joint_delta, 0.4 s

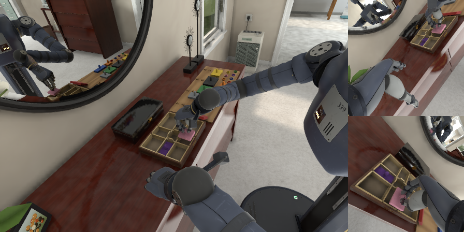R joints 52 19 -54 105 16 -113 65, 549 -106 874, -4 -13 -99, 95 -31 0, 6, tips 16 35 124, 24 57 125, 7 55 125, -10 43 56, -22 42 51. L joints 101 63 -101 109 -90 51 -173, 539 226 951, 0 0 -100, -77 64 0, 96, tips 15 12 123, 21 -106 124, 4 -106 125, -13 -107 122, -28 -104 102. Torso joints 628. Base. Camera 443 475 1461, 19 -73 -65, -98 -18 -9

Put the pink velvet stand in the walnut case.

R505487496485497501500494t501507498i499496498m500497499r500500500l500500500 L500500500500501500500500 B500500500
